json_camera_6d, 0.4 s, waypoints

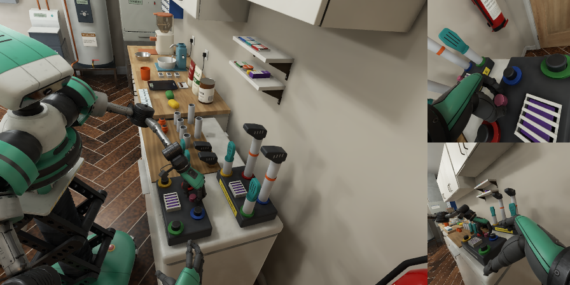R -109 331 676, -39 -18 90, 76 -61 21, 96, tips 15 -12 123, 21 106 124, 4 106 125, -13 107 122, -28 104 102. L -87 226 988, -12 79 60, -93 -30 21, 26, tips 14 -25 124, 24 -65 125, 6 -66 126, -10 -43 56, -22 -42 51. Base. Camera 857, 12 -79 -60
{"right": {"position": [-0.109, 0.331, 0.676], "rotation": [-0.514, -0.773, -0.371, 0.765, -0.609, 0.210], "gripper": 0.096, "thumb": [0.015, -0.012, 0.123], "index": [0.021, 0.106, 0.124], "middle": [0.004, 0.106, 0.125], "ring": [-0.013, 0.107, 0.122], "little": [-0.028, 0.104, 0.102]}, "left": {"position": [-0.087, 0.226, 0.988], "rotation": [-0.347, 0.534, -0.771, -0.931, -0.298, 0.213], "gripper": 0.026, "thumb": [0.014, -0.025, 0.124], "index": [0.024, -0.065, 0.125], "middle": [0.006, -0.066, 0.126], "ring": [-0.010, -0.043, 0.056], "little": [-0.022, -0.042, 0.051]}, "base": [0.000, 0.000, 0.000]}

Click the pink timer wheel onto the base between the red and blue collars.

{"right": {"position": [-0.109, 0.331, 0.676], "rotation": [-0.514, -0.773, -0.371, 0.765, -0.609, 0.210], "gripper": 0.096, "thumb": [0.015, -0.012, 0.123], "index": [0.021, 0.106, 0.124], "middle": [0.004, 0.106, 0.125], "ring": [-0.013, 0.107, 0.122], "little": [-0.028, 0.104, 0.102]}, "left": {"position": [-0.086, 0.195, 0.983], "rotation": [-0.355, 0.532, -0.769, -0.927, -0.304, 0.218], "gripper": 0.044, "thumb": [0.015, -0.015, 0.124], "index": [0.024, -0.077, 0.125], "middle": [0.007, -0.079, 0.125], "ring": [-0.010, -0.042, 0.060], "little": [-0.022, -0.040, 0.054]}, "base": [0.000, 0.000, 0.000]}
